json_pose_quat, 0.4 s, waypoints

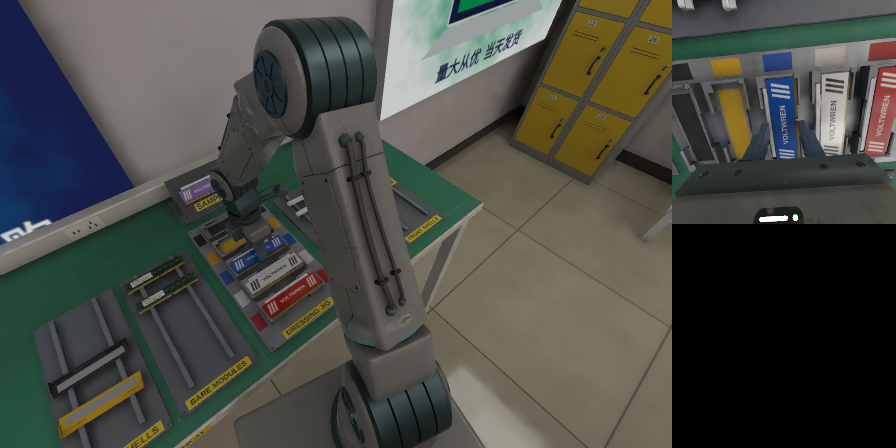R 500 76 37, 0 -1 -100, -97 -23 0, 41. Base. Camera -7 116 673, 59 -29 -76, -44 -90 0
{"arm": {"position": [0.500, 0.076, 0.037], "rotation": [0.003, 0.784, -0.620, 0.002], "gripper": 0.041}, "base": [0.000, 0.000, 0.000]}

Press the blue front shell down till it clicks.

{"arm": {"position": [0.500, 0.075, 0.036], "rotation": [0.002, 0.783, -0.621, 0.002], "gripper": 0.014}, "base": [0.000, 0.000, -0.001]}
